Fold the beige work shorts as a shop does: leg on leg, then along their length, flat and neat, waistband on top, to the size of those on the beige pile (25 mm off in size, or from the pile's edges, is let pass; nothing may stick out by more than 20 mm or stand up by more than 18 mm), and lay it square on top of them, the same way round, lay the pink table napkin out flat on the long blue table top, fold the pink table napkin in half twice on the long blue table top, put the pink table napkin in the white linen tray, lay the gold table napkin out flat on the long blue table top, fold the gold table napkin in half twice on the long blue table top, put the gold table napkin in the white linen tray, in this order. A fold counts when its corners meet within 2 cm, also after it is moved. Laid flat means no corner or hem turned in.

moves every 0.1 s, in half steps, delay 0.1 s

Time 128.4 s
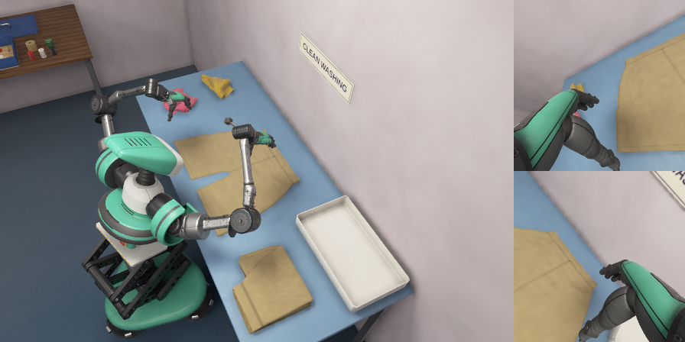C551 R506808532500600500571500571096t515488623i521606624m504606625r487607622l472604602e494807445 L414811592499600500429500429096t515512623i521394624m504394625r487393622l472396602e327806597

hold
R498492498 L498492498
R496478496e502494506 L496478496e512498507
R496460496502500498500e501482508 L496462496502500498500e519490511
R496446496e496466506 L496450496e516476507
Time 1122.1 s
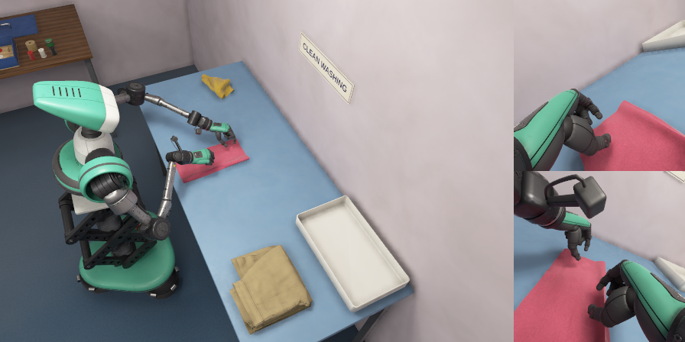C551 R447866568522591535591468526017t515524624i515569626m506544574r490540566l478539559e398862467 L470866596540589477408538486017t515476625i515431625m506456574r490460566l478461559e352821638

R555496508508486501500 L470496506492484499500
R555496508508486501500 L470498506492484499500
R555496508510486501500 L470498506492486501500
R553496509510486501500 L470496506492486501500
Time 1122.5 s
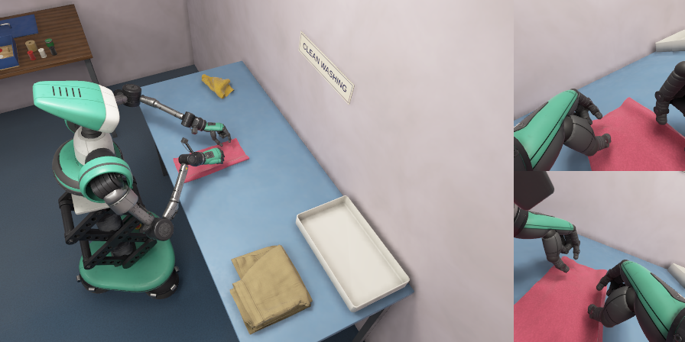C551 R458866571517589542589468533017t515524624i515569626m506544574r490540566l478539559e403858465 L464865597543587477411537473017t515476625i515431625m506456574r490460566l478461559e346826640

R549496507508488501500 L472496504492486501500
R543496507506490502500 L476500506492488501500
R532498506504492500500 L482498503494492500500
R522498503504496500500 L488498503498494500500
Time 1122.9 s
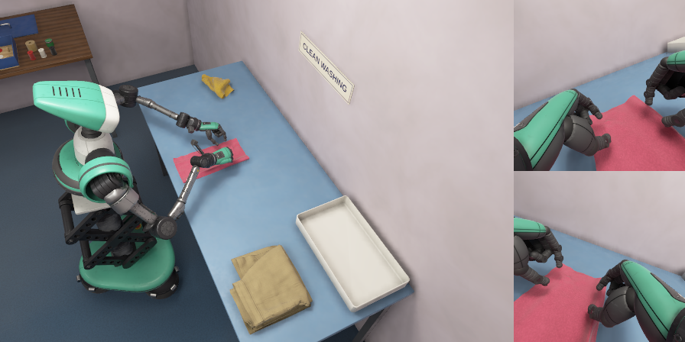C551 R468865572512587548586467539017t515524624i515569626m506544574r490540566l478539559e407855464 L459865599545586476414535463017t515476625i515431625m506456574r490460566l478461559e341828641

R510498501502498500500 L494498502
R504498500
hold
hold
hold
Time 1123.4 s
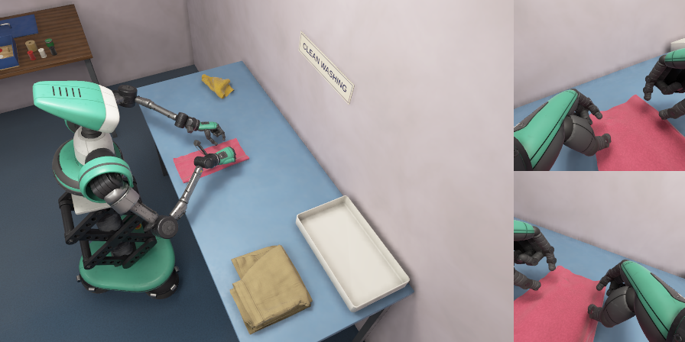C551 R470865573511586549585466540017t515524624i515569626m506544574r490540566l478539559e408854465 L458864599546586477415535461017t515476625i515431625m506456574r490460566l478461559e339828642

hold
B496500500
B486500500
B471500500
B457499500
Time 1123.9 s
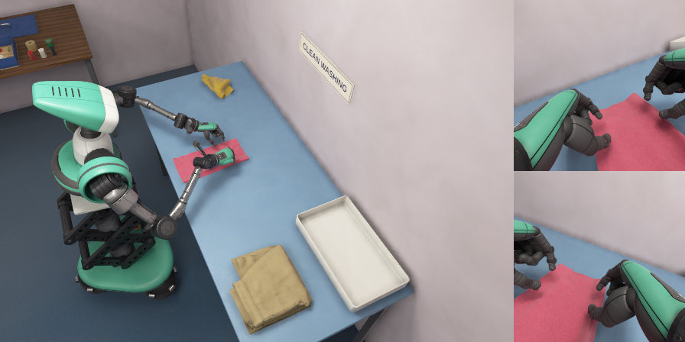C551 R469865572511586549585467540017t515524624i515569626m506544574r490540566l478539559e406854464 L457865598545586477415534461017t515476625i515431625m506456574r490460566l478461559e337828641

L490492495500500498500 B446499500
B441499500
L498498498 B440499500
B444499500
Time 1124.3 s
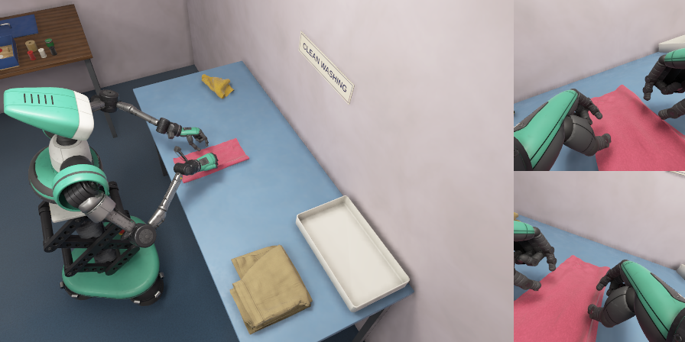C551 R449864563511586550585466540017t515524624i515569626m506544574r490540566l478539559e388854455 L437864589546586476415535461017t515476625i515431625m506456574r490460566l478461559e319829632

B452499500
B464499500
B478500501
hold
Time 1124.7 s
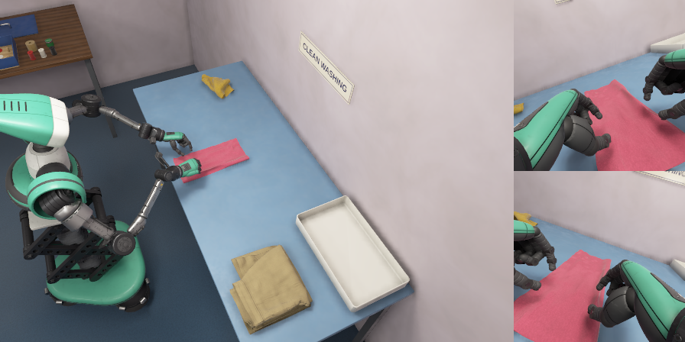C551 R429864553511586550585466540017t515524624i515569626m506544574r490540566l478539559e369854445 L416864579546586477415535461017t515476625i515431625m506456574r490460566l478461559e300829623

hold
hold
hold
hold
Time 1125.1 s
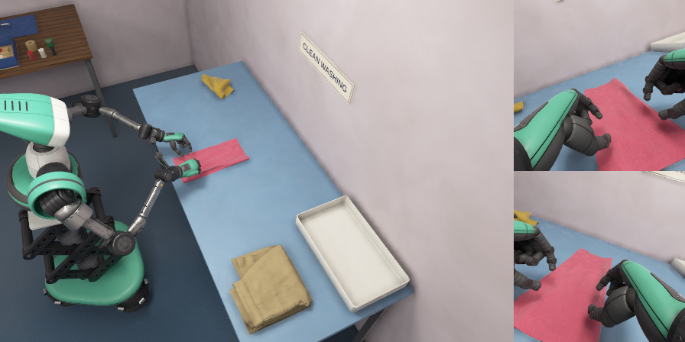C551 R429865554511586549585466540017t515524624i515569626m506544574r490540566l478539559e367854445 L417865580545586476415534461017t515476625i515431625m506456574r490460566l478461559e298829622

hold
hold
hold
hold
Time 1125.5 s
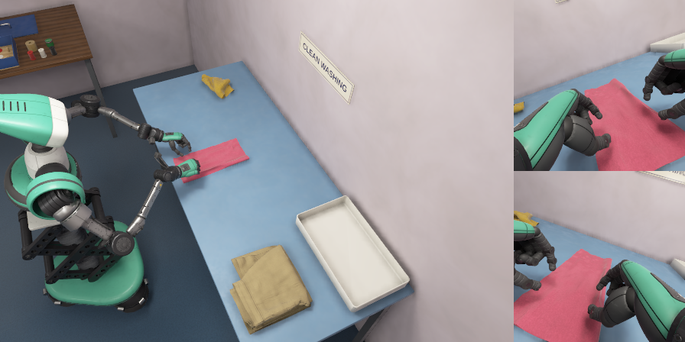C551 R429864553511586550585466540017t515524624i515569626m506544574r490540566l478539559e367854445 L416864579546586477415535461017t515476625i515431625m506456574r490460566l478461559e298829622

hold
R498502500 L498502500
R496506500 L498508500
R496514500 L498514500
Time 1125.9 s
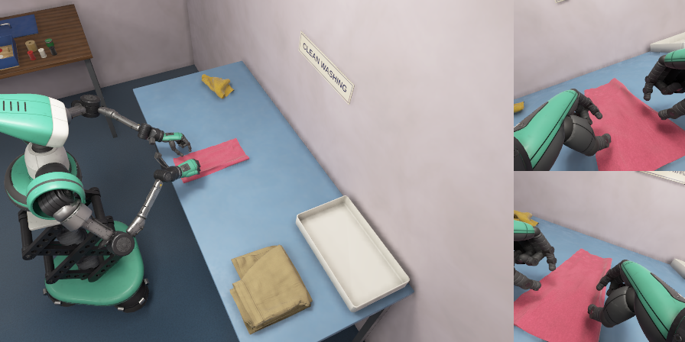C551 R429865553511586550585466540017t515524624i515569626m506544574r490540566l478539559e367854445 L416865579546586477415535461017t515476625i515431625m506456574r490460566l478461559e298829622

R494516502 L498518498
R494522502 L498520498
R494524500502500500500 L498524498
R498524498 L498524500
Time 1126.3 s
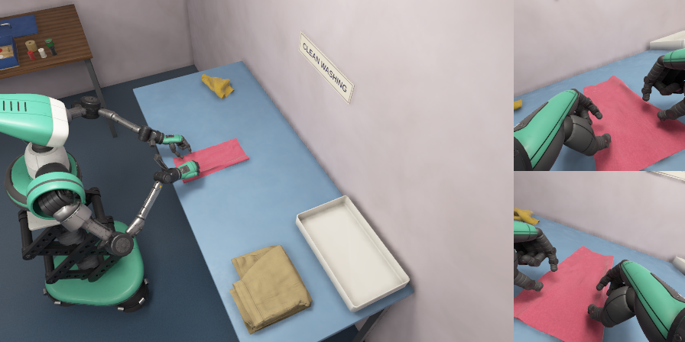C551 R428869554511586550585466540017t515524624i515569626m506544574r490540566l478539559e366855445 L416869579546586476415535461017t515476625i515431625m506456574r490460566l478461559e297830621

R500518500 L498520500
R500516500 L500514500
R498512500 L500510500
hold
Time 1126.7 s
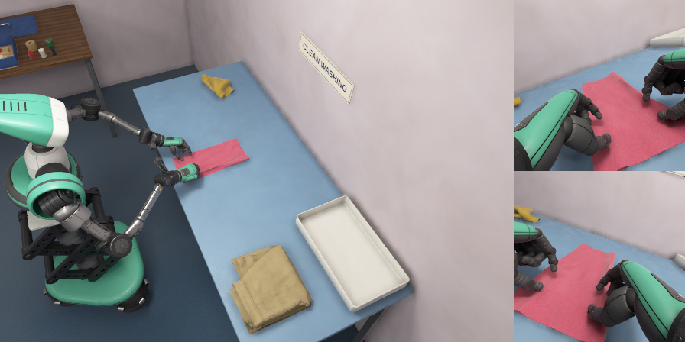C551 R427873554511586550585466540017t515524624i515569626m506544574r490540566l478539559e364856445 L416873579546586477415535461017t515476625i515431625m506456574r490460566l478461559e297833620

hold
R500498500
L500500500
hold
R500500500
L500502498
hold
R498502500 L500502498
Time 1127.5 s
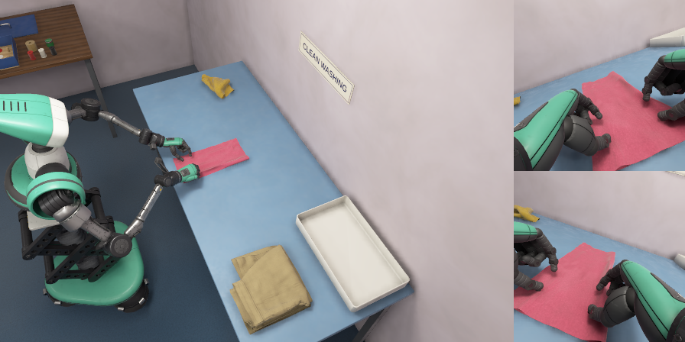C551 R427874554511586550585466540017t515524624i515569626m506544574r490540566l478539559e364857445 L416873579546586477415535461017t515476625i515431625m506456574r490460566l478461559e297833620

hold
L500502500
L500502500
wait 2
R496500500 L496502498
R490502497 L490502495
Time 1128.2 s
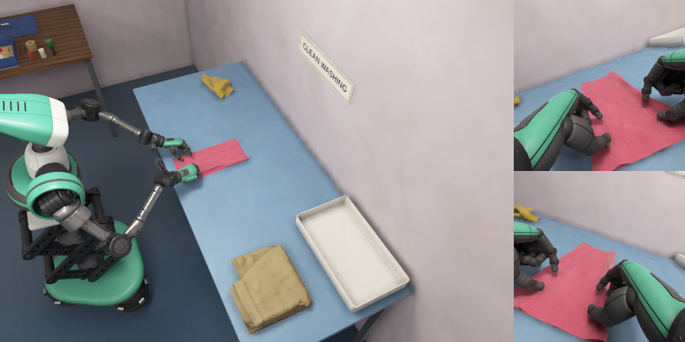C551 R427874554511586550585466540017t515524624i515569626m506544574r490540566l478539559e363857445 L416874579546586476415535461016t515475624i515431625m506456574r490460566l478461559e297833620

R484502493 L483502491
R481500491 L481500489t499503500
R481500491 L481500491
R483500491 L481500491t499504500
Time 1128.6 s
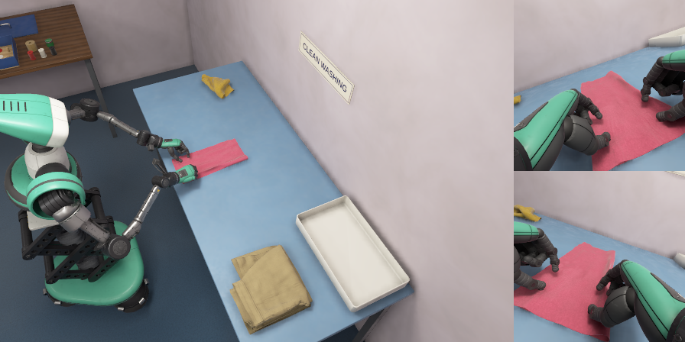C551 R425874553511586550585466540017t515524624i515569626m506544574r490540566l478539559e362858443 L413874578546586476415535461015t515473624i515431625m506456574r490460566l478461559e295834620

R484502493 L481502491
R482502493 L481502489
R482502493 L481502491t499504501
R481502491 L481502491
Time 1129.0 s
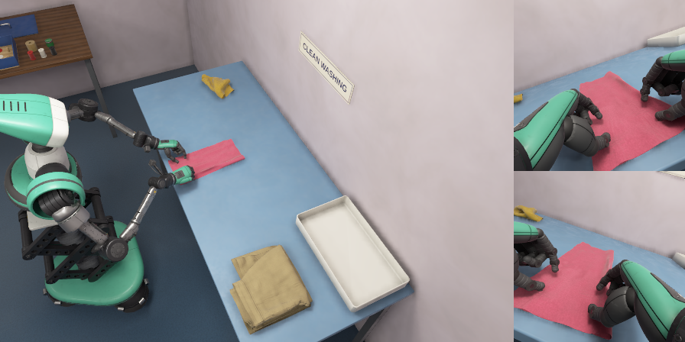C551 R420874551511586550585466540017t515525624i515569626m506544574r490540566l478539559e360858441 L409874575546586477415535461016t515474624i515431625m506456574r490460566l478461559e292834621

R483502491t499498501 L482502493
R481502491 L481502491
R482500493 L481502491t499505501
R482500493t499496501 L481502491
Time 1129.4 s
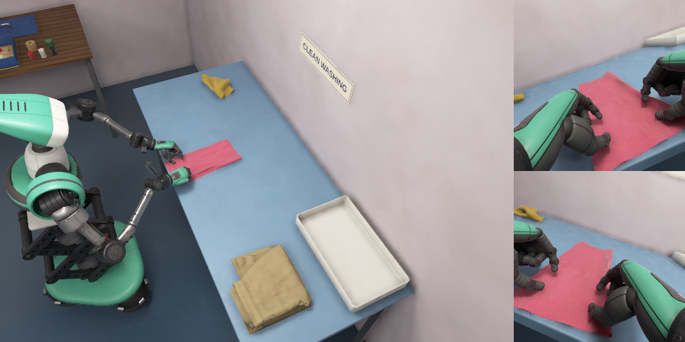C551 R417874549511586550585466540015t516527624i515569626m506544574r490540566l478539559e357859438 L405874574546586476415535461016t516474624i515431625m506456574r490460566l478461559e290835622

R484502493 L481502491t498505501
R483502491 L481502491
R483502491t498496500 L481502491t498506501
R481502491t498495500 L481502491
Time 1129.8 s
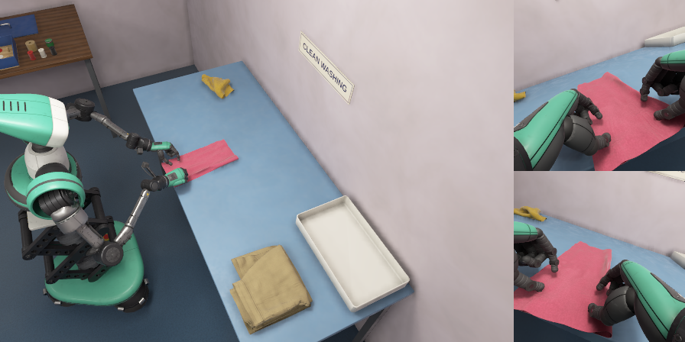C551 R413874548511586550585466540015t516526625i515569626m506544574r490540566l478539559e355859436 L401874572546586476415535461016t516475624i515431625m506456574r490460566l478461559e287835622

R486502495 L486502493
Rt498495501
Rt499495501 Lt498505500
R500502500
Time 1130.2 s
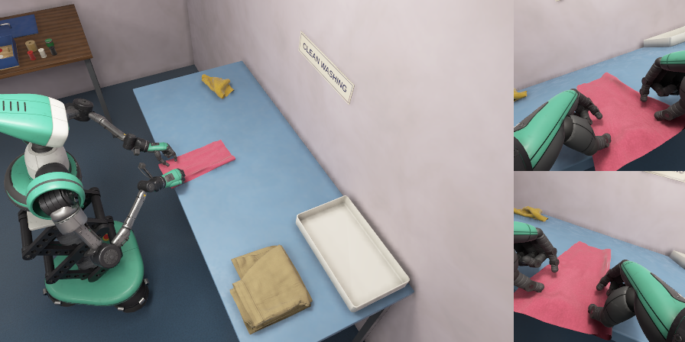C551 R410874546511586550585466540017t515525624i515569626m506544574r490540566l478539559e354860435 L398874571546586476415535461017t515476625i515431625m506456574r490460566l478461559e286835622

hold
hold
Rt499495500
hold
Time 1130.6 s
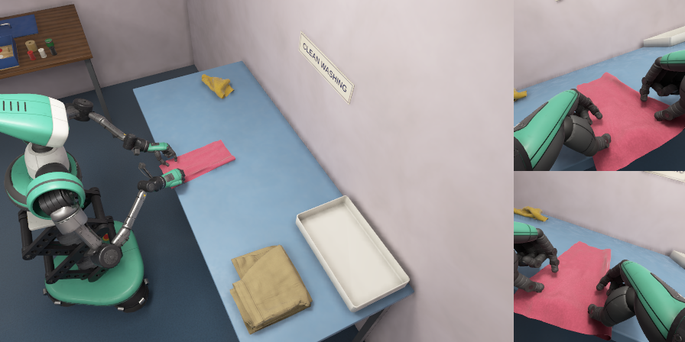C551 R410874546511586550585466540017t515525625i515569626m506544574r490540566l478539559e354860435 L398874571546586476415535461017t515476624i515431625m506456574r490460566l478461559e286835622

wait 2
R500498500
R502496500
R504492502
R506488504
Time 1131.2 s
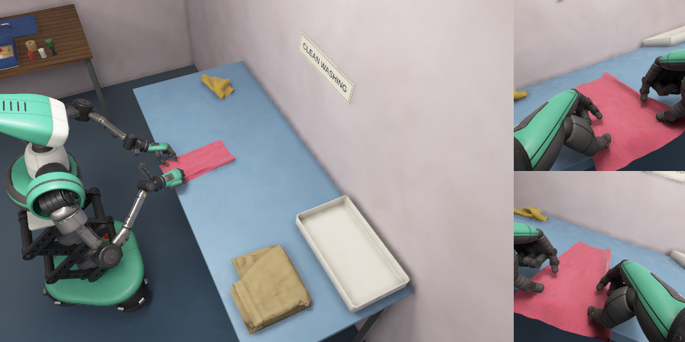C551 R410874546511586550585466540021t515521624i515569626m506544574r490540566l478539559e354860435 L398874571546586476415535461017t515476624i515431625m506456574r490460566l478461559e286835622

R512490505t500502500
R516496507t501504500
R514504507500502500500
R508508505
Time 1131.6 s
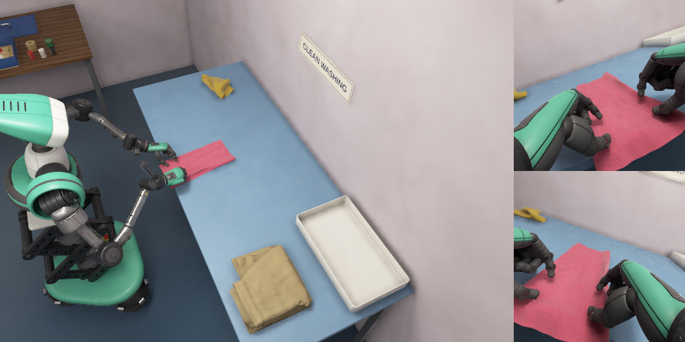C551 R413872548511586550585466540019t515523624i515569626m506544574r490540566l478539559e356859436 L398874571546586476415535461017t515476624i515431625m506456574r490460566l478461559e286835622

R504508502
R502506500 Lt498503501
R500504500
hold
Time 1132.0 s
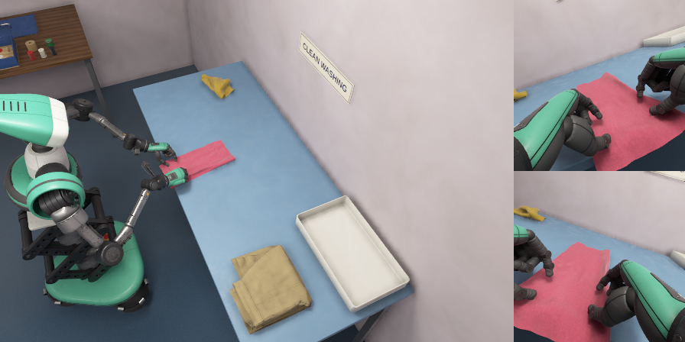C551 R414874548511586550585466539018t515524624i515569626m506544574r490540566l478539559e355860437 L398874571546586476415535461017t515476624i515431625m506456574r490460566l478461559e286835622

hold
hold
R500502500
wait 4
R500502500
Rt499499500
hold
hold
hold
R500502500 Lt498504500
R496502498t499498500
R494502494
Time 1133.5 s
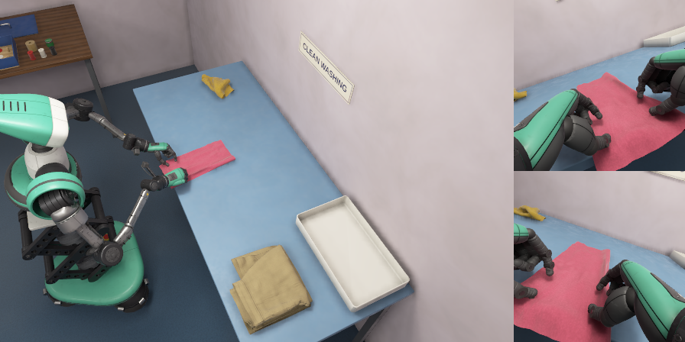C551 R413874548511586550586466539016t515526624i515569626m506544574r490540566l478539559e355860437 L398874571546586476415535461017t515476625i515431625m506456574r490460566l478461559e286835622

R492500495 Lt497504500
R492500495t498496501
R492500495
R494502496 Lt498503500
